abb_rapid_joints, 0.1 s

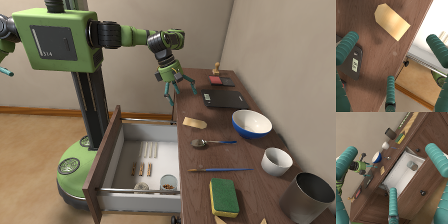R joints 27 32 -10 143 -108 59 16, 414 -28 503, 45 89 -8, 85 -45 -28, 102. L joints 103 118 -93 139 -116 102 59, 251 526 339, 13 45 -88, 71 -66 -23, 102. Torso joints 635. Camera 896 448 727, -81 3 -58, -1 100 6
T_ROB_R: MoveAbsJ [26.7,32.1,-10.3,142.5,-108.0,59.5,16.2], vmax, fine, tool0;
T_ROB_R: g_MoveTo 101.9;
T_ROB_L: MoveAbsJ [103.5,118.4,-92.8,138.7,-116.0,101.8,59.1], vmax, fine, tool0;
T_ROB_L: g_MoveTo 101.8;
Set_torso [635.1];

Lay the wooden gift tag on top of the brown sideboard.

Stop;
